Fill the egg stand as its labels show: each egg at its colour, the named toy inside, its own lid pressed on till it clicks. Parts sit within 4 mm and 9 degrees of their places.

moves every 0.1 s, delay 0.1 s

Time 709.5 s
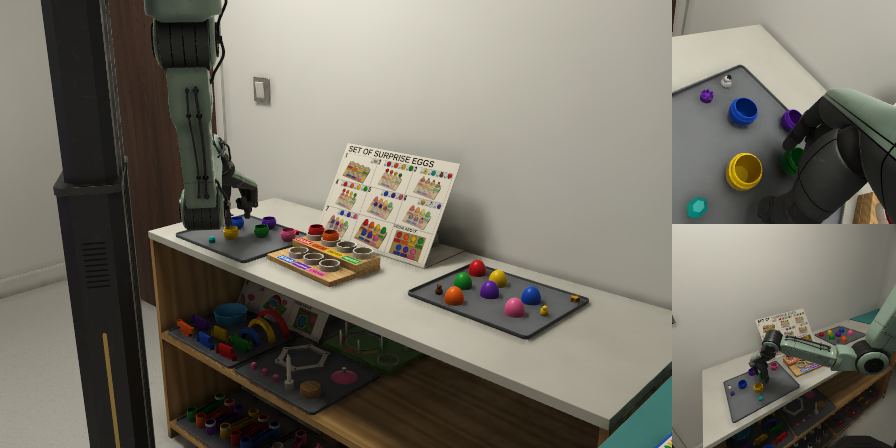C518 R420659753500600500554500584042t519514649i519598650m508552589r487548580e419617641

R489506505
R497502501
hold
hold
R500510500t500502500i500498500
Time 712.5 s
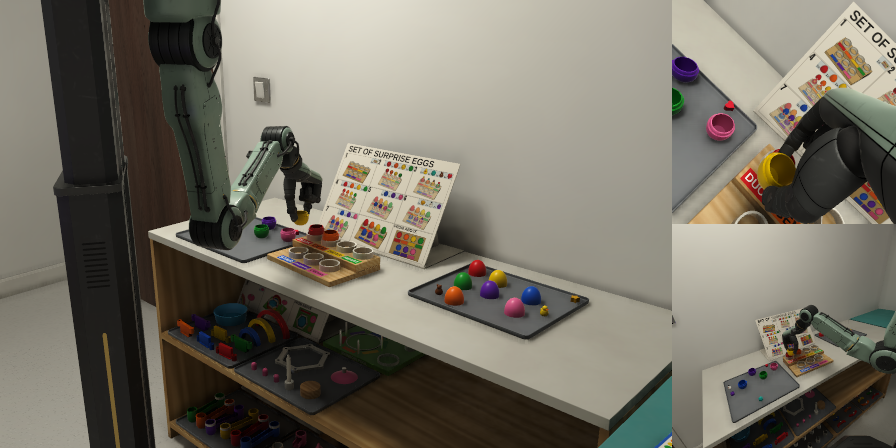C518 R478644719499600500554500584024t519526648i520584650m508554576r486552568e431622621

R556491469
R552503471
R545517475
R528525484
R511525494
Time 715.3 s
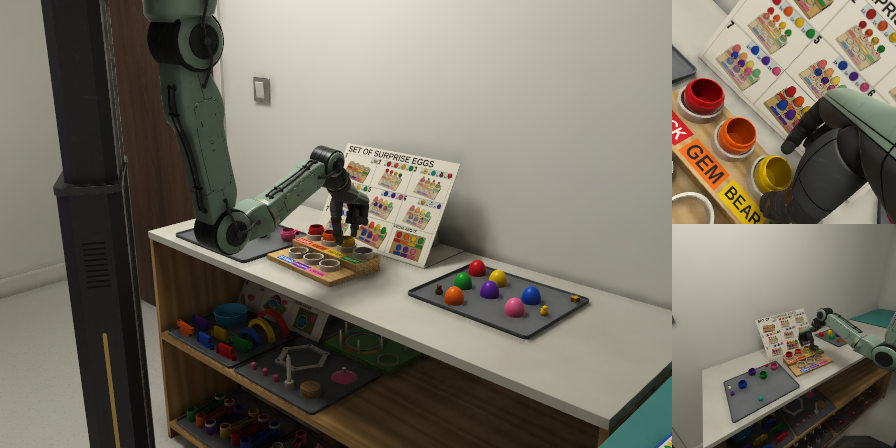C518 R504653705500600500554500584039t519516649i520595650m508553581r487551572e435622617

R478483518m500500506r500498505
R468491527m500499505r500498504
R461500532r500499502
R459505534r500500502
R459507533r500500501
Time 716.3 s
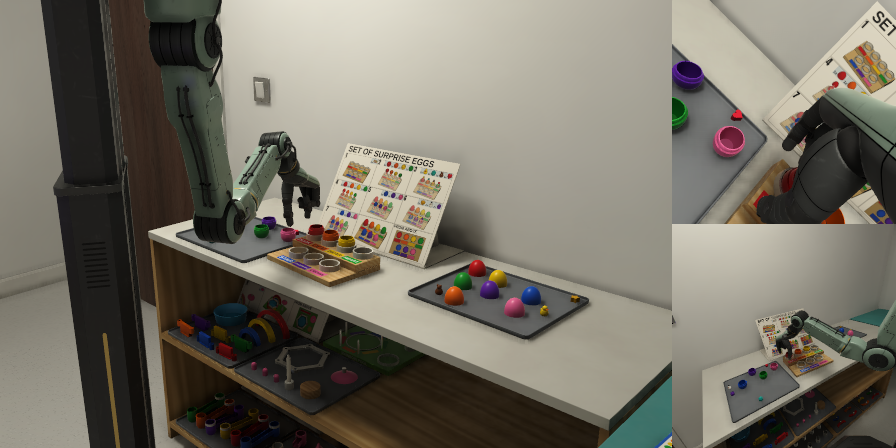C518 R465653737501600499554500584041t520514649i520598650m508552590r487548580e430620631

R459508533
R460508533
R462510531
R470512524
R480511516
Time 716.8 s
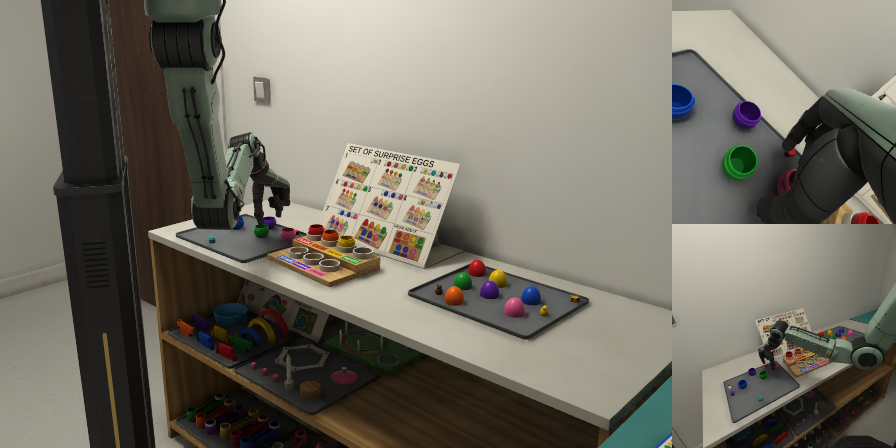C518 R443658754500600499554500584041t520514649i520598650m508552590r487548580e426616643

R490507507
hold
R500500500
hold
R501501500t500502500i500499500
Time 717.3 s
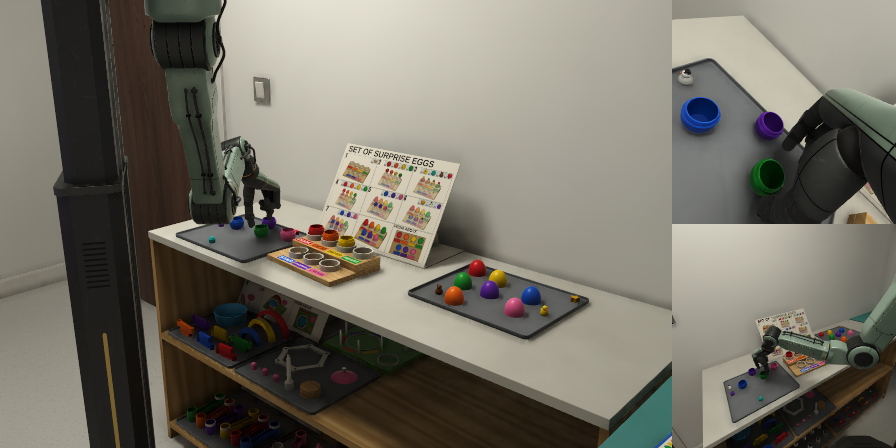C518 R439661758500600500554500584041t520514649i520598650m508552590r487548580e425615645

R501510500t500505500i500495500
R501518500
R501516500t499505500i499495500
R500510500t499504500i499495500
Ri500494500
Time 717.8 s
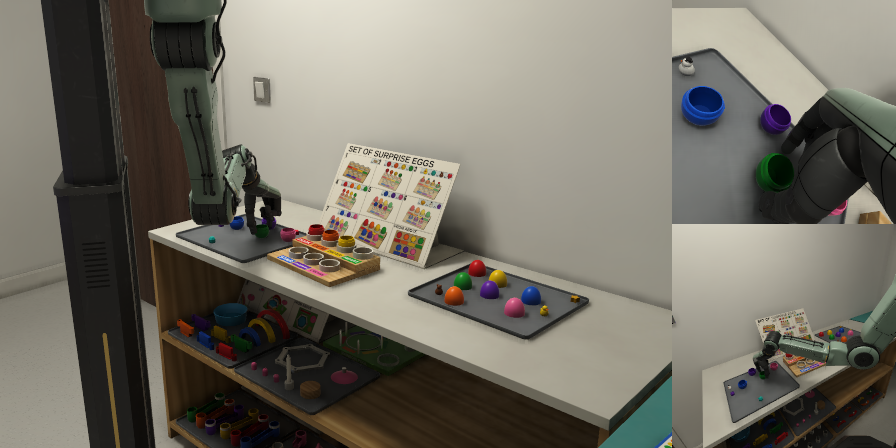C518 R440667758500600500554500584032t519521649i519591650m508552590r487548580e425615644

Rt500503500i500494500
R500500500t501504500i501494500
Ri501494500
Rt500504500i501494500
Ri500494499m500500499r500500499
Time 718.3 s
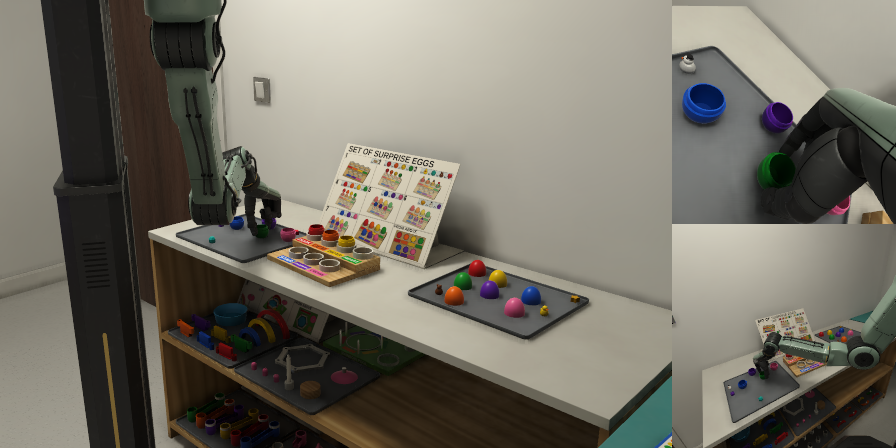C518 R440668758500600500554500584025t520524649i520584651m508552590r487548580e425616644

Rt500510498i501490497m500500497r500500497
Rt501514497i502486496m500499496r500500496
R500498500m500500496
R501489499t502515497i502486497m500500496r500500497
R504479495m500500496r500500497
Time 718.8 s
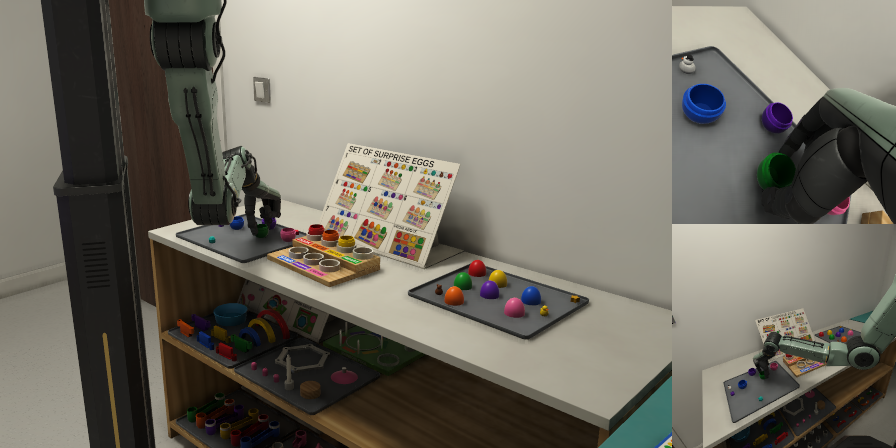C518 R440665758500600500554500584024t519524648i520583650m508552584r487548575e425616644

R513472485m500500496r500500497
R522469475m500500496r500501497
R531475465m500500496r500501497
R537483458
R540490455m500501497r500501497
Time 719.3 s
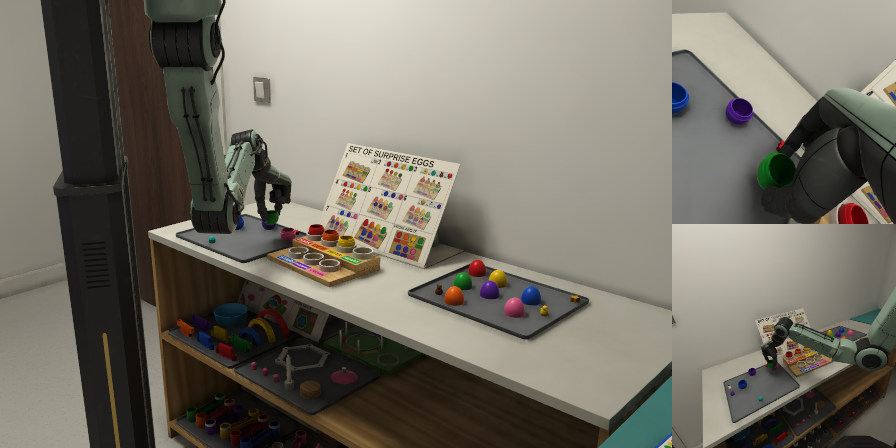C518 R453652743500600501554500584023t520525648i520583650m508552578r487549570e428619633

R540493455
R541494455
R541495454m500501499r500502499
R541495455
R542494457
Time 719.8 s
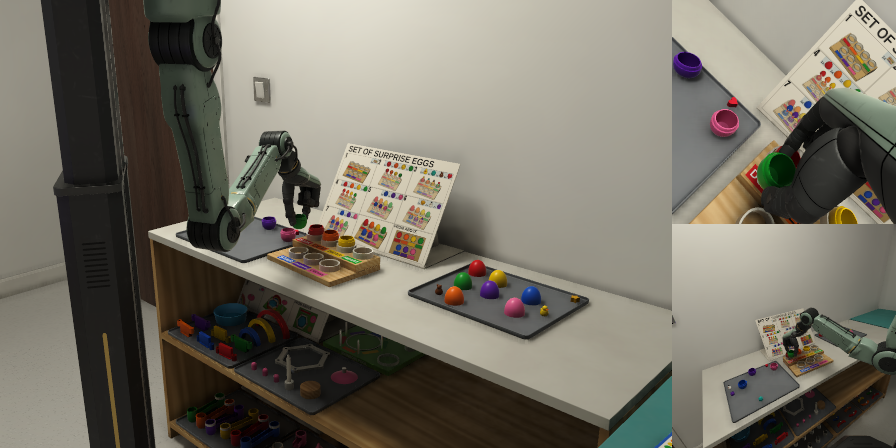C518 R475648717500600501554500584024t520525648i520583650m508554576r487552568e429622617

R544494458
R545494460
R548494465
R551496470
R550503478
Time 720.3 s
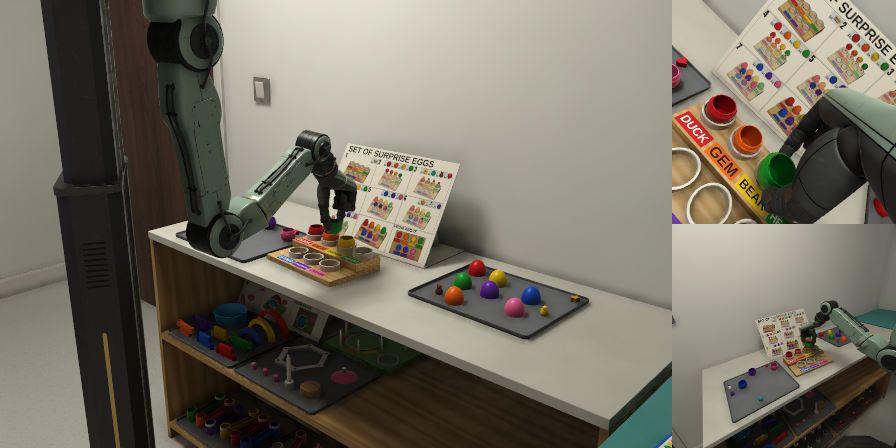C518 R501645697500600501554500584024t520525648i520583650m508554576r487552568e433622614

R545511486
R529519493
R513521497
R503513499
hold
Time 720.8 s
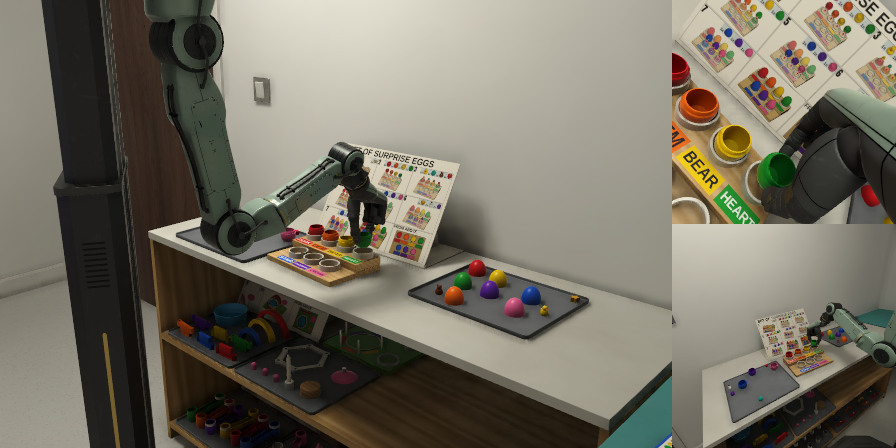C518 R515653692500600500554500584024t520525648i520583650m508554576r487552568e438622615

hold
hold
R500508500
R499515499
R499513498
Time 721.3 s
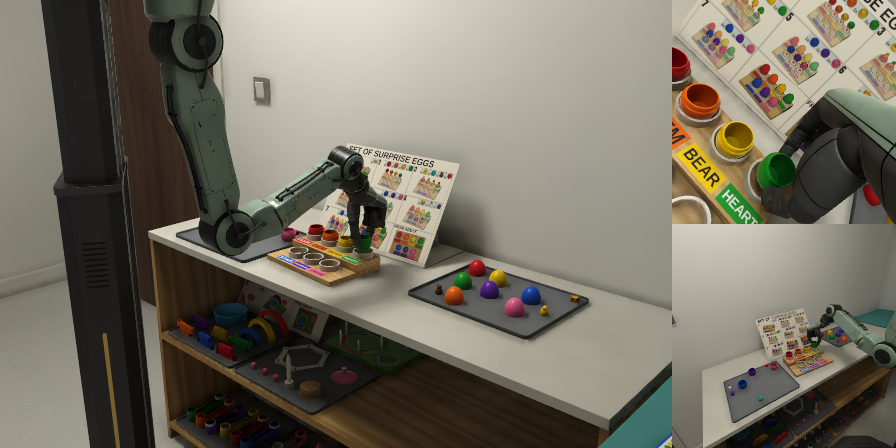C518 R515656692500600500554500584024t520525648i520583650m508554576r487552568e436622615

R500508499
hold
hold
hold
R500501500t501511498i501489498
Rt500504500i500496500
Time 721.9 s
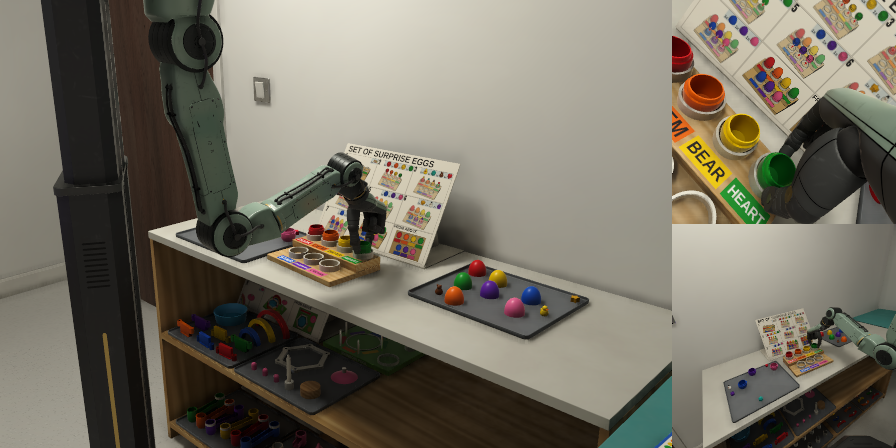C518 R515658692500600500554500584024t520525648i520583650m508554576r487552568e436622614

Rt500499500i501500500
Ri500500499
Rt500499500i500501500
hold
R500497500t500497500i500503500
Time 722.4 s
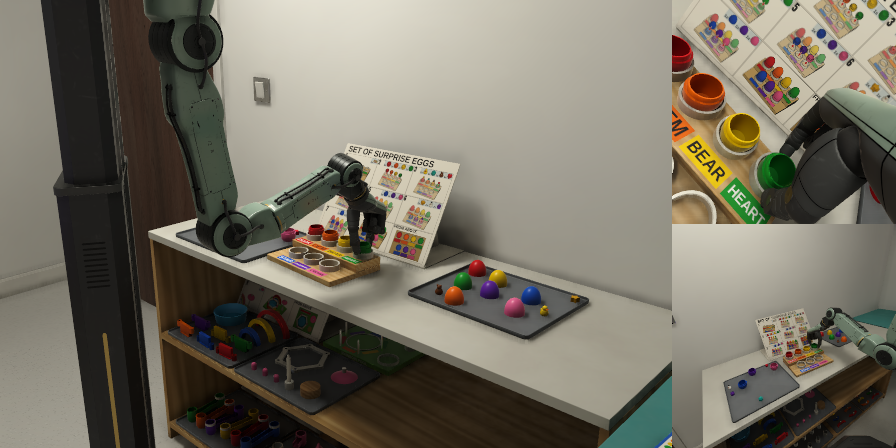C518 R515659692500600500554500584028t520522649i520585650m508554576r487552568e436622614

R500493500t500495500i500507500m500499504r500498503
R500485500m500499507r500499506
R502479498t500498500m500500507r500499506
R513481490500501500500t500501500m499500507r500499507
R526488481500503500500m499500507r500498505
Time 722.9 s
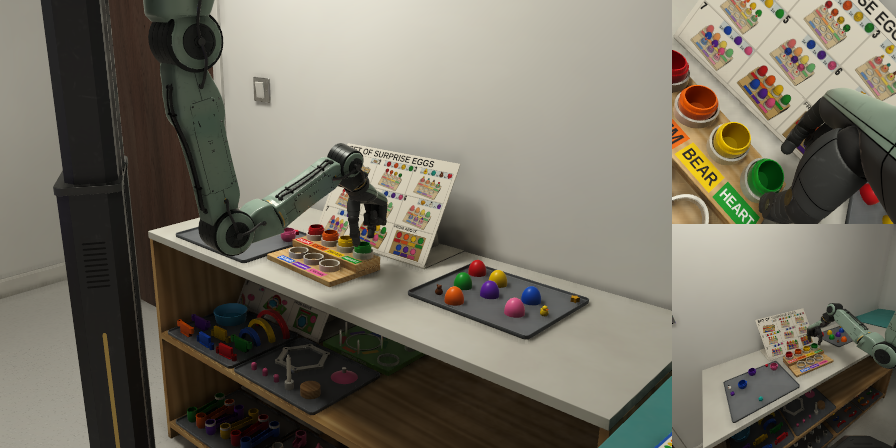C518 R517651690501600500555500584035t519518649i520592650m508553584r487550575e438622615

R539495471500506500500r500498505
R548500464500509500500m500500503
R550502462501511499500
R550503462501512498500
R551503462500512498500
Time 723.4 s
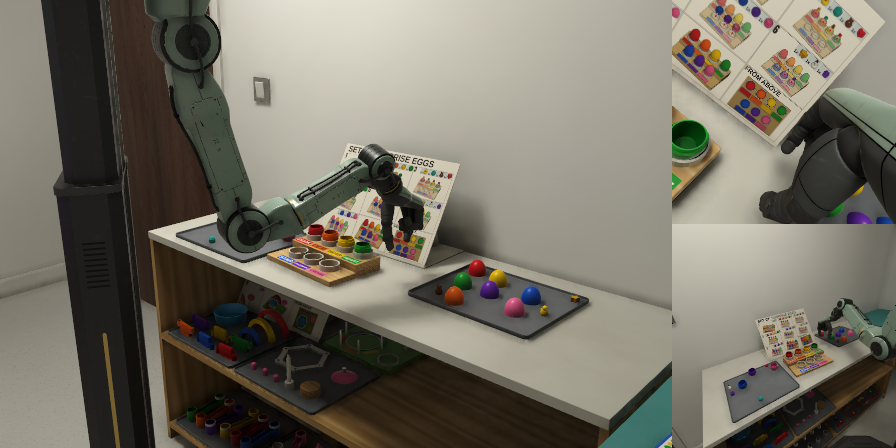C518 R542650671501600502568498573034t519519649i520592650m508552589r487548580e448620615

R551504462500513498500
R551504462500514498500
R551503462500514498500
R551502462500514498500
R551503462500514497500
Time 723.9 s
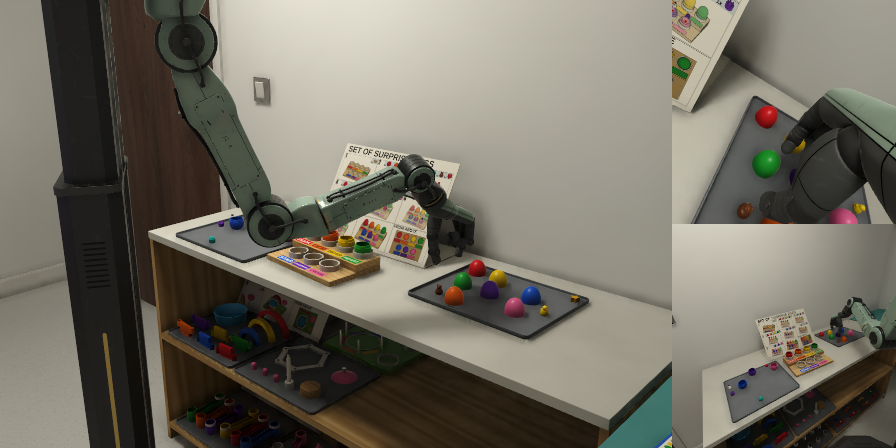C518 R571652650503600502584496554034t519519649i520592650m508552589r487548580e464615613

R551503462500513497500
R551503462500513498500
R552503462501513498500
R550504463501512497500
R545506466500511497500
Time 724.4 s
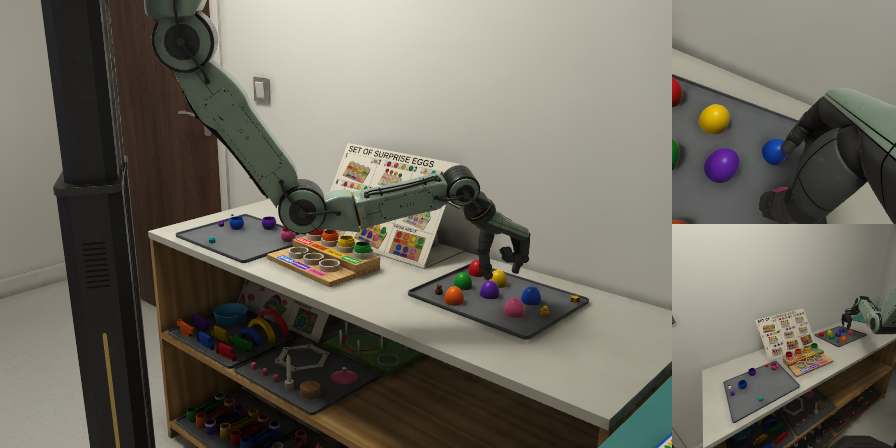C518 R599654629506600503595493532034t519519649i520592650m508552589r487548580e483605608

R540509470499509498500
R531512478499506498500
R522516486500504498500
R512514493500503499500
R504506498
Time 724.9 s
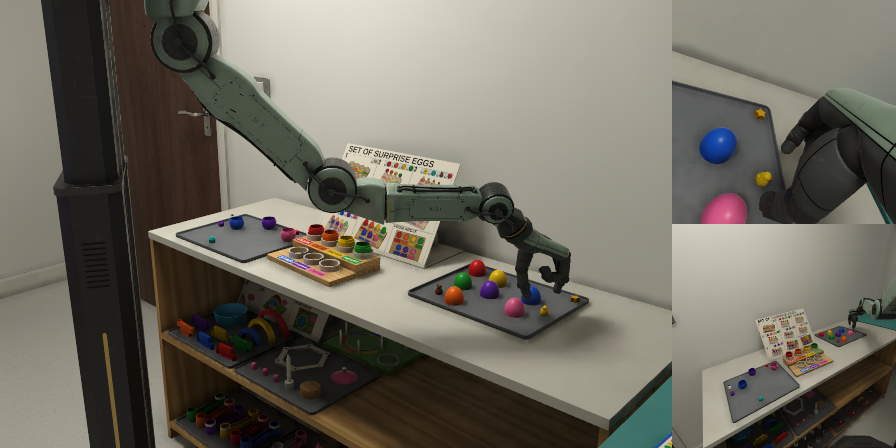C518 R614661617508600502597492521034t519519649i520592650m508552589r487548580e496593605

hold
hold
R500502501i500499500
R502509502t500504500i500496500
R504515503t500505500i500495500
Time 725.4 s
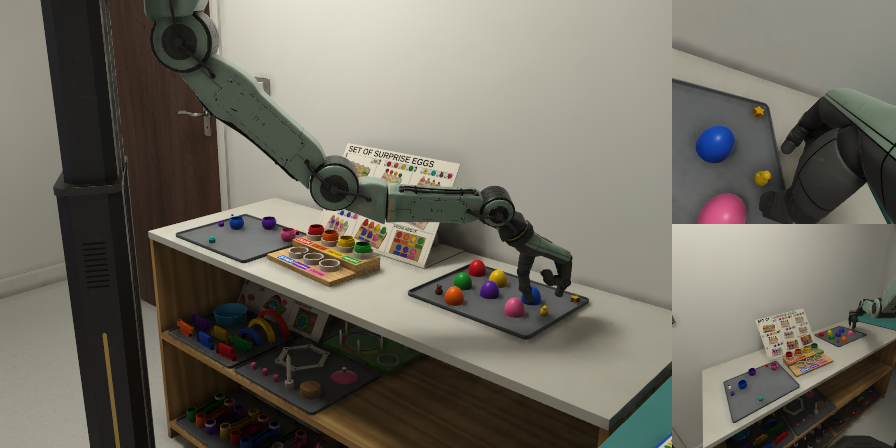C518 R615663617508600502597492521032t519520649i520591650m508552589r487548580e497593605

R503517502i500494500
R502514501t500504500i500494500
R500510500t500504500i500494500
R500505500i500494500
Rt500504500i500494500
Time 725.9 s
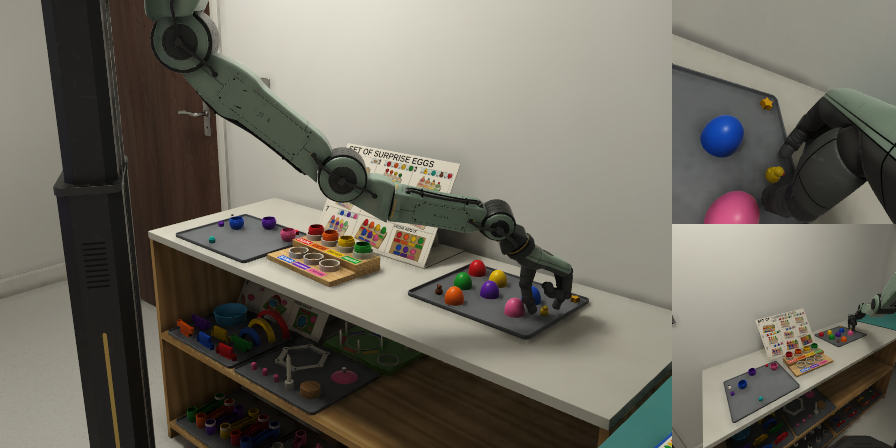C518 R615670618508600502597492521021t520527649i520583650m508552589r487548580e500589605

R500501500t500504500i501494500
Rt500504500i501493500
Rt500504500i501494500
Rt499504500i500494500
Rt499504500i500494500
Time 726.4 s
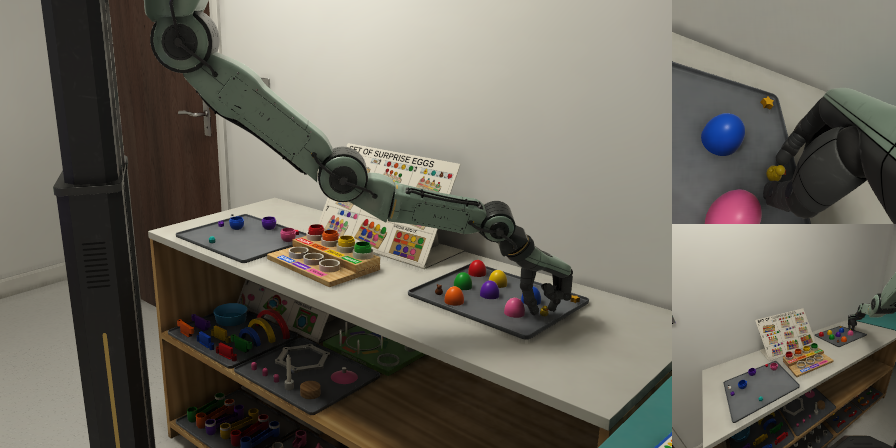C518 R616670618508600502597491521011t520532649i521573651m508553589r487548580e500589605

Rt500505500i501494500
Rt500505500i501493500
Rt500505500i501493500
Rt500505500i500496500
Rt501504499i501495498
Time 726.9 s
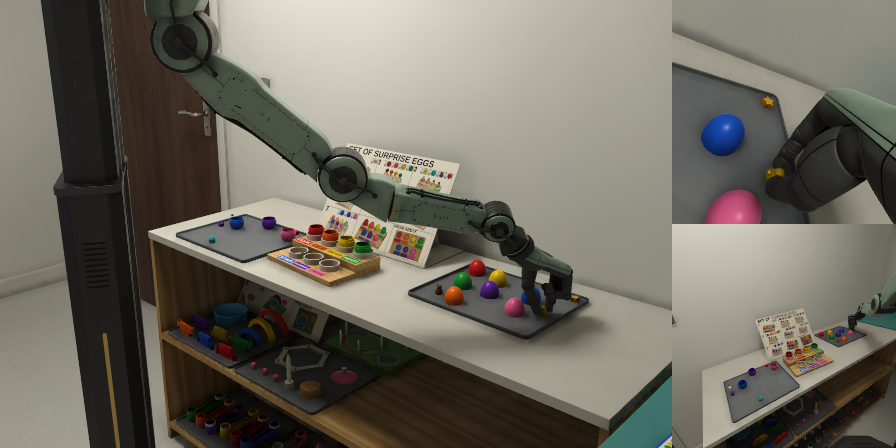C518 R616670618508600502597491521003t519537649i522566651m508553589r487548580e500589605

Rt501508497i501491496m500500497r500501497
Rt501512496i502488495m500500496r500500496
Rt501515496i501492497
R500499501t502514496i501494497m500500496r500500497
R498489502i501495497m500500496r500500497
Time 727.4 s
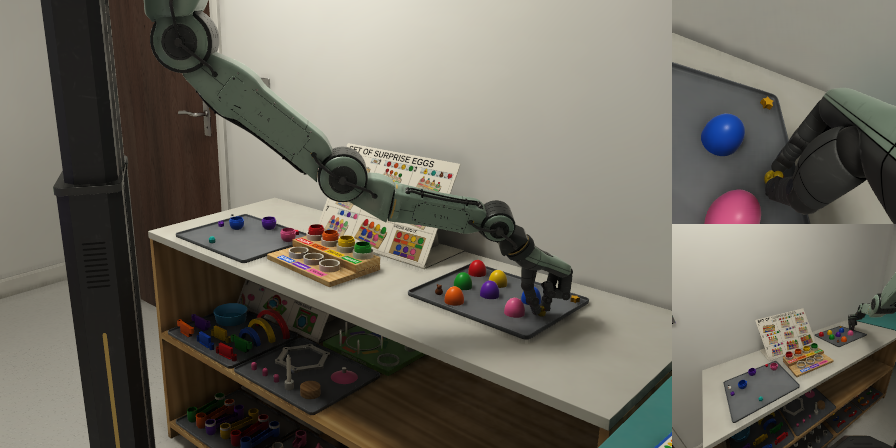C518 R615669618508600502597492521002t519535649i523561650m508553585r487548575e500589605

R496479504i501495497m500500496r500500497
R489477509i501495497m500500496r500501497
R482479514i501495497m500500496r500501497
R480481517
R476484521i501495497m501501497r500501497
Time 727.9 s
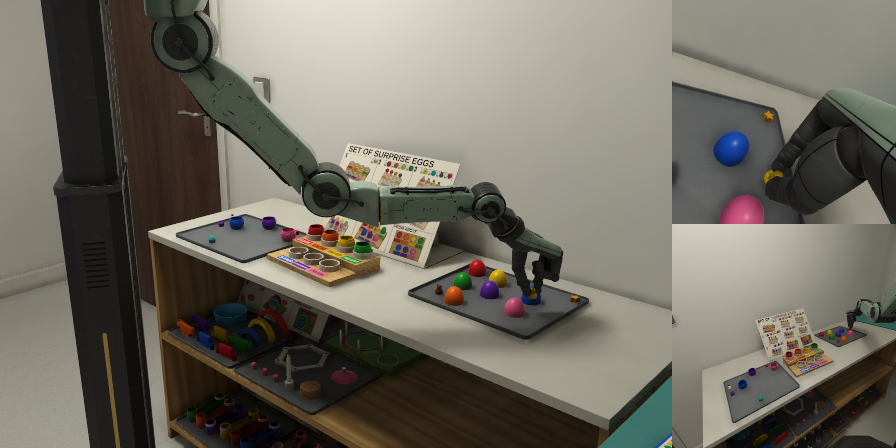C518 R609658624509600502597491521002t519535649i523561650m508553578r487549571e489600608

R467489529
R459493535
R454495539i501495497r500502498
R451497541
R450498542
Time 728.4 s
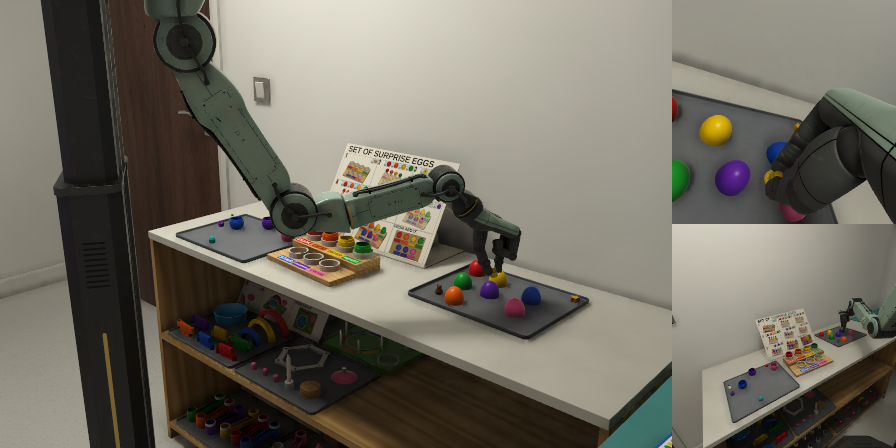C518 R586654643509600502597491521003t519535649i523561650m509554576r487552567e469612614

R450498542
R450497542
R451497543
R451497543
R450498543
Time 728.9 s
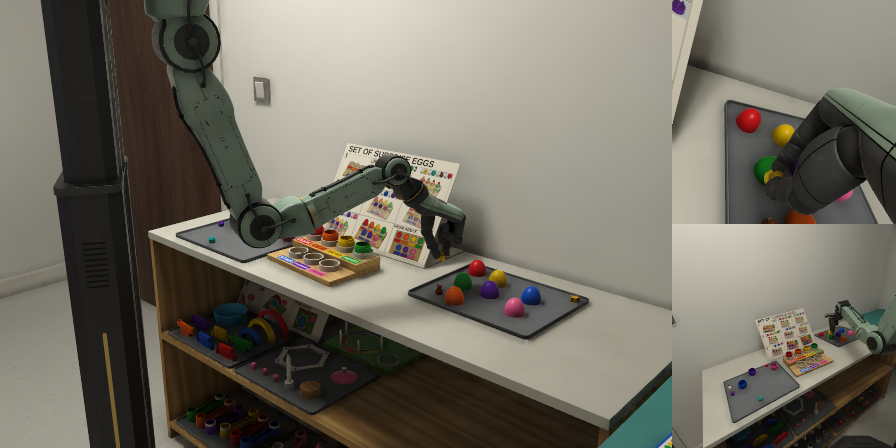C518 R558652666509600502597491521003t519535649i523561650m509554576r487552567e450619618

R450498543
R450497543
R450497543
R451497543t503515497i501496498
R451497543
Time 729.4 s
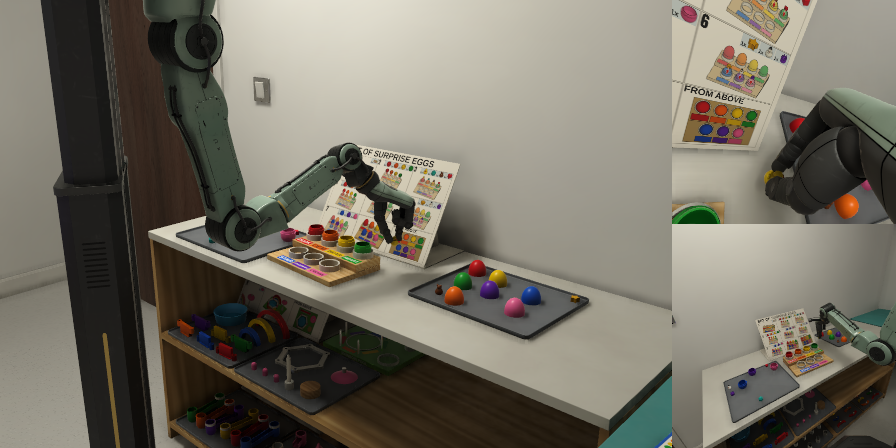C518 R531650689509600501597491521003t519535649i523561650m509554576r487552567e439621620

R450497543
R450497542
R451497542
R450497543
R450499543
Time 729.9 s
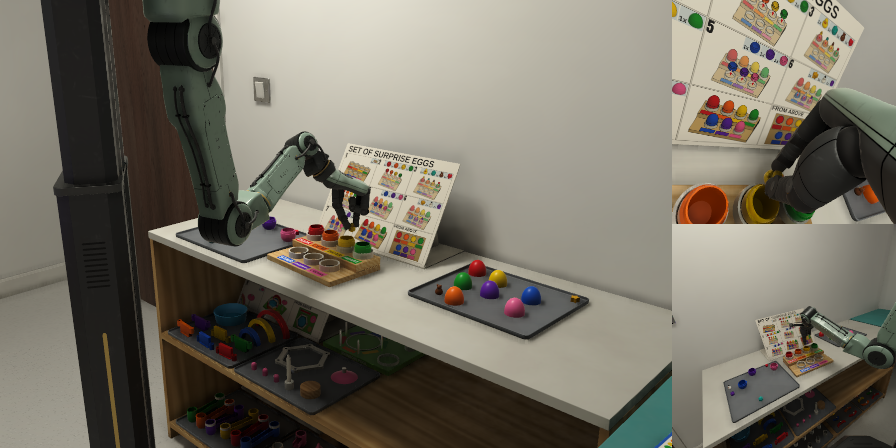C518 R503648713509600502597491521002t520536649i523561650m509554576r487552567e434620627

R452502541
R457506537
R470511526
R483514515
R493509506
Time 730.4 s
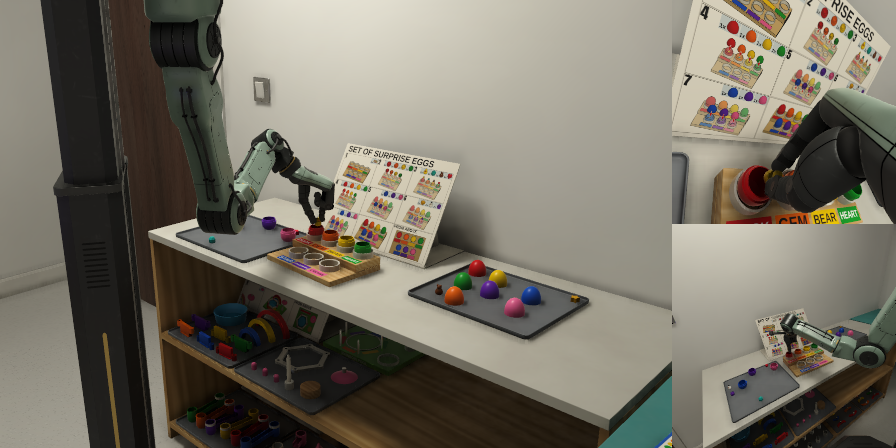C518 R484652729509600501597491521002t520536649i523561650m509554576r487552567e431618636

R498502501
hold
hold
R500501500t502510497i500497499
Rt501503499i500499500
R501501500t500499500i500501500
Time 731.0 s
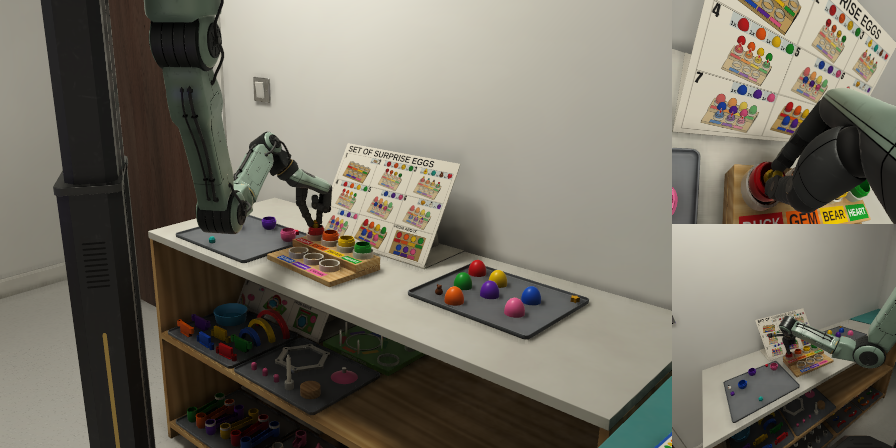C518 R483653730508600502597491521003t520535649i523562650m509554576r487552567e431618636

hold
Rt500499500i500501500
hold
R500498500t500499500i499506502
R500495500t500497499i498513501m500499504r500498504
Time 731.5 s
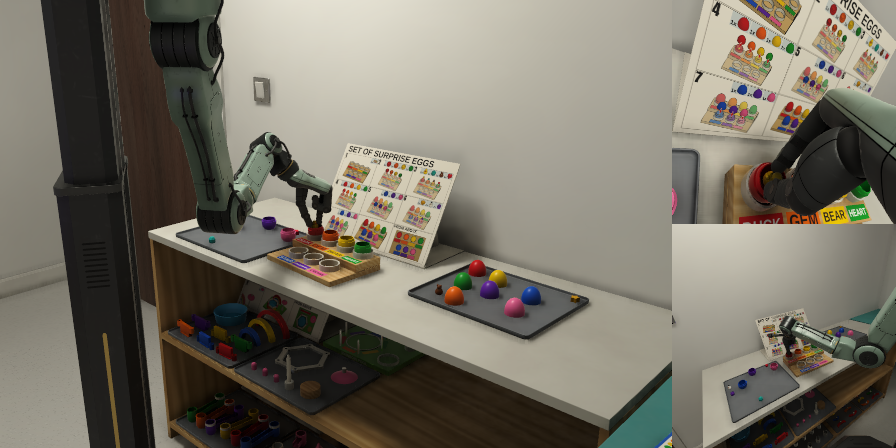C518 R483653730508600502597491521006t519532650i523561650m509554576r487552567e431618636

R500489500t500494499i497522500m499500507r500498506
R497484500t501492499m499500507r500499506
R485486503500498500500t500491500i498513499m500500503r500499507
R470493506500496500500t500491500i499509500m500500503r500499506
R458500508499492501500t500494500r500498505
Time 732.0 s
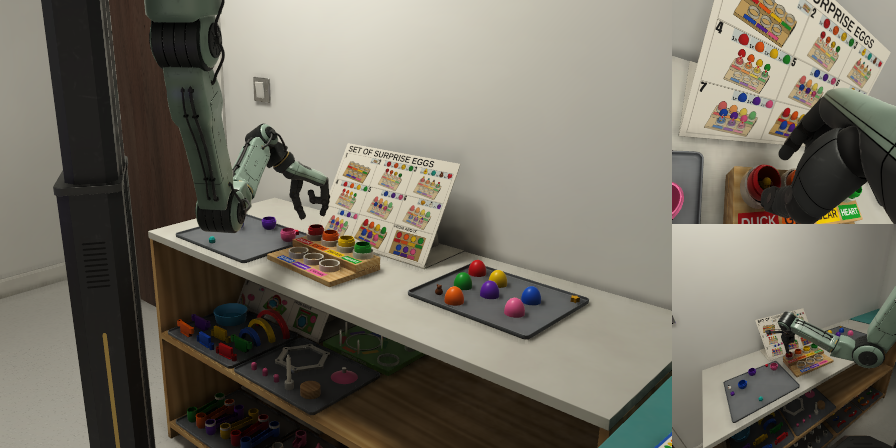C518 R476647731508600502597491524029t519521649i520585650m508553584r487549577e429618637

R452504509499488501500t500498500m500500503
R451507510499485501500t500501500m500500503
R450508510499484502500t500502500
R450508510499483503500t500503500m500500502
R451509510499483503500t500503500m500500502
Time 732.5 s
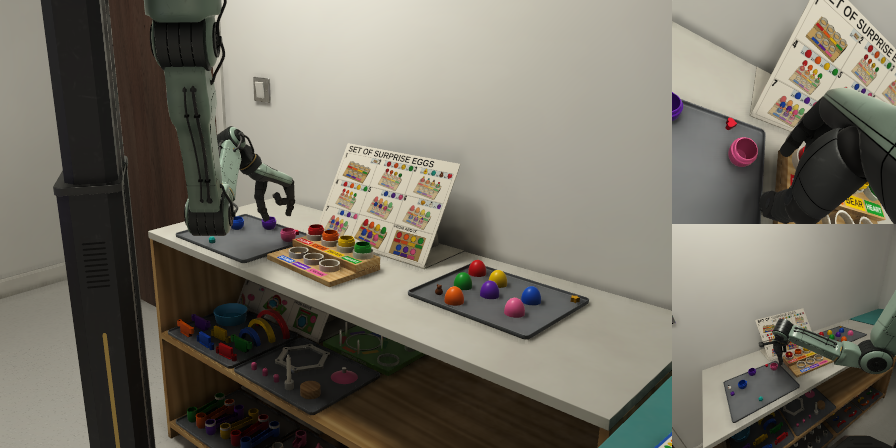C518 R449650737506600502587494550031t519520649i520588650m508553588r487548579e423619634

R451509510499483502500t500503500
R451508510499482502500t500503500
R451508510499483503500
R451509510499484503500
R452510510499485502500
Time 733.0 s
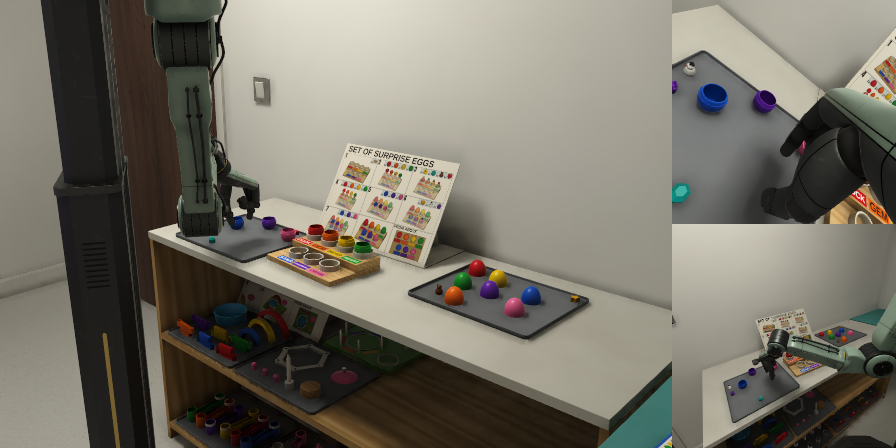C518 R421655742502600501566498575027t520524649i520588650m508553589r487548579e419619634

R454511510499487502500
R464512508500491502500
R476511505500495501500
R488507502500498501500
hold
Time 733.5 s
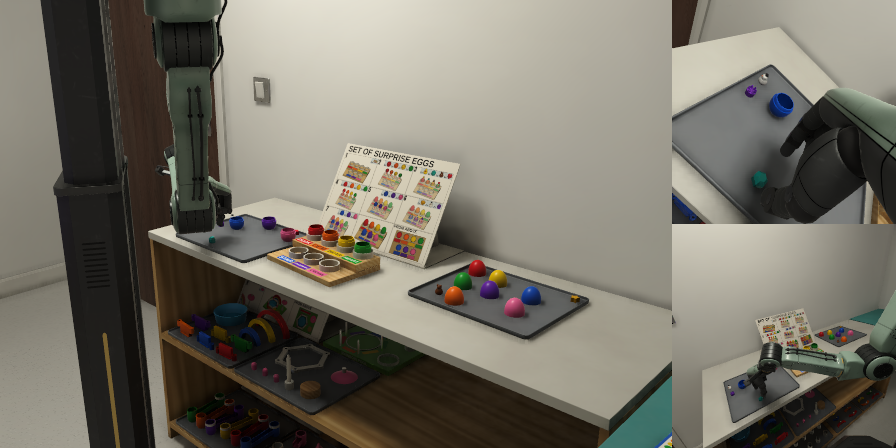C518 R404661746501600499554500584027t520524649i520588650m508553589r487548579e415618637

hold
hold
R501510500t500501500i500498500
R501520500t500504500i500495500
R501521500t500505500i500494500
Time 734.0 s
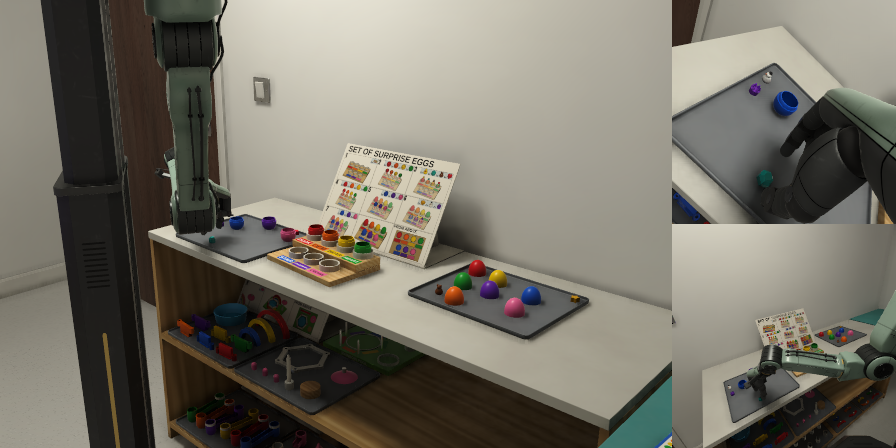C518 R404665746500600500554500584025t520525649i520586650m508553589r487548579e415618636

R501517500t500505500i501494500
R500512499t500504500i501494500
R500507499t500504500i501494500
R500503500t499504500i500495500
Rt499504500i500495500
